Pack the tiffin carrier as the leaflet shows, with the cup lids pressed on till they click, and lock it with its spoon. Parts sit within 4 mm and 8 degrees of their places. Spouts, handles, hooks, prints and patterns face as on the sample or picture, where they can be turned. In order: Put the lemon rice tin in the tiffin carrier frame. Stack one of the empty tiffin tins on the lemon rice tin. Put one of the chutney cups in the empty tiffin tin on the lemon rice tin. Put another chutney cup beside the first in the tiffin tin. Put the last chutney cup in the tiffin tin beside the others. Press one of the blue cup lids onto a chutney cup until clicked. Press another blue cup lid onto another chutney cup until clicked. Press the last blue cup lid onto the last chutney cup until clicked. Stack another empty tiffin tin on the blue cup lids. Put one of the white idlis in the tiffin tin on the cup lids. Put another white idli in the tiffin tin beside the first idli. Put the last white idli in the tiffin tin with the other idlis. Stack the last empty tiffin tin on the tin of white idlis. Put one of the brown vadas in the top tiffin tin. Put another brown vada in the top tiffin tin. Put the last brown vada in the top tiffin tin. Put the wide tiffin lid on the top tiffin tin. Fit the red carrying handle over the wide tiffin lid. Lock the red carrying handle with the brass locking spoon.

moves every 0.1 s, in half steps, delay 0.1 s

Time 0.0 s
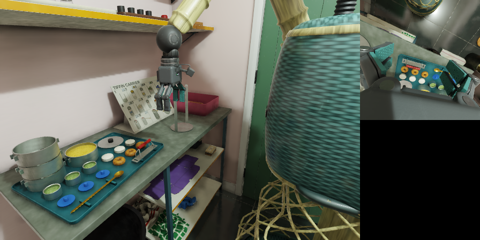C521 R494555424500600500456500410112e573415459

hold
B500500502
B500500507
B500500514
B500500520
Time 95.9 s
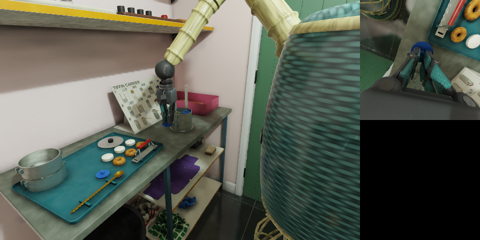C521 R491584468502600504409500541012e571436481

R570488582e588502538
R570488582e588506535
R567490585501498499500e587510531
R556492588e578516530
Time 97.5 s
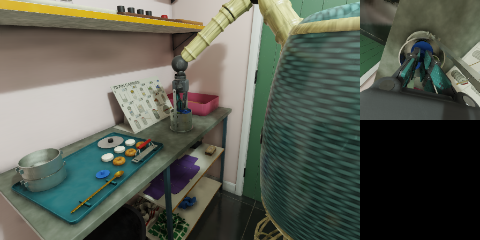C521 R504583511502600504406500534012e593447499

hold
hold
R500514497
R501528499
R500532500
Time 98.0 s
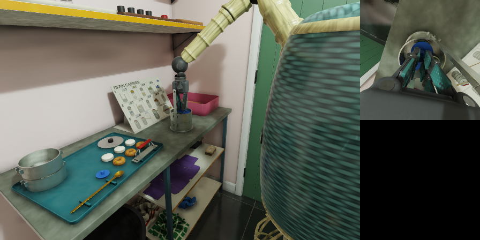C521 R504586511502600504406501534012e591448499

R500528500499500501500e491514511
R499522499e494514511
R499520499e490510507
R499518499e490508504
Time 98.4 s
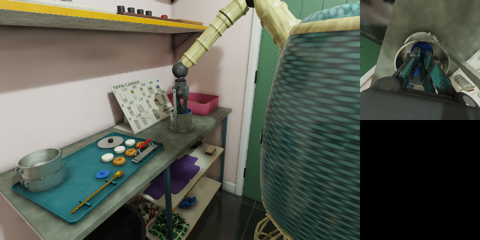C521 R504591511501600503406500534012e589450501

R501522499e487508504
R501528499e484510504
R500532500e482510504
R501534499e479510501
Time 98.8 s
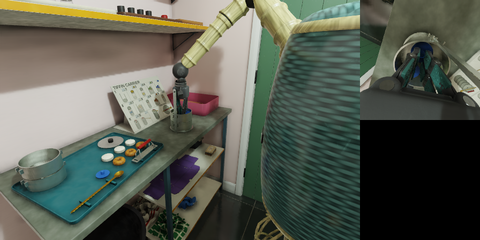C521 R503592511501600503406500534012e589451502

R503532500e479506498
R503524500e482502498
R503516500e485498495
R500508500e489496494
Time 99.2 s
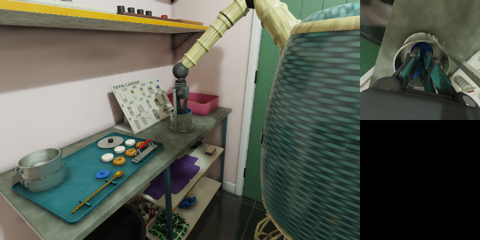C521 R503592511501600503406500534012e589451502

R500500500e492494494
Re492494494
hold
R503500500
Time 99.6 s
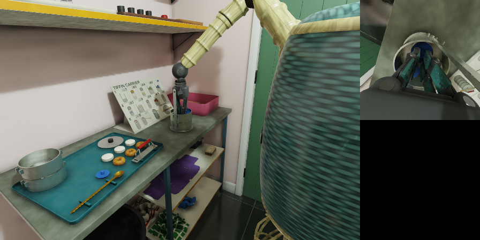C521 R503592511501600503406500534012e589451501

hold
hold
R503500500
R504498499501500499510
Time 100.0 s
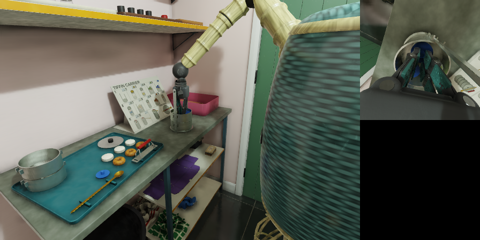C521 R504592511501600503406500534012e589451501

R503498497501500499507
hold
hold
R499496499
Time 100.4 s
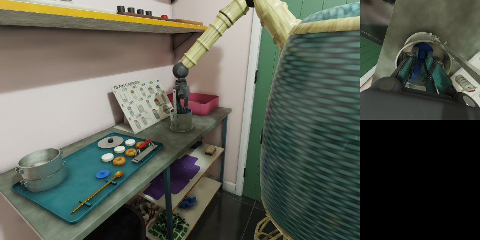C521 R504591511502600504406500534019e589450501

R499482499
R501468499500500500526e521490496
R510466493500502500500e528488495
R520472484e530484491
